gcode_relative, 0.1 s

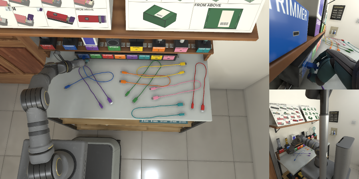R 639 -27 27, 61 -11 -78, -5 -99 10, 5, tips 14 26 91, 15 50 94, 6 38 53. Base. Camera 122 -337 1145, 29 1 -96, 3 -100 0

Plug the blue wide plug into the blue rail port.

G91 G1 X0.8 Y-1.5 Z-0.1 A1.0 B-0.3 C3.6 S0.0
